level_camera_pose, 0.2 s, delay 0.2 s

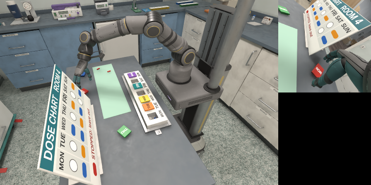R -291 470 602, 0 100 -1, -48 -1 -88, 68, tips 13 -1 104, 18 80 105, 3 80 105. Base. Camera 536, -2 67 74, 100 2 0
R427617400500600499452499412068t500500500i500500500m500500500 B500500500

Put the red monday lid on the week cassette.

R422619398499600498447498416069t500499500
